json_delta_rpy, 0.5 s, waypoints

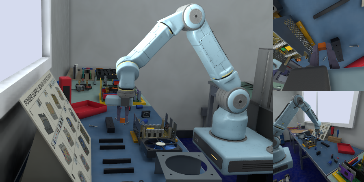R 546 59 78, 0 0 -100, 98 -21 0, 18. Base. Camera 693 1067 411, -18 -96 -21, -98 17 6

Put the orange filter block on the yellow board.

{"arm": {"position": {"x": -62.6, "y": -15.4, "z": 41.2}, "rotation": {"roll": -0.1, "pitch": 0.2, "yaw": 5.2}, "grip": 0.00}, "base": {"forward": 0.0, "left": 0.2, "turn_left": 0.0}}
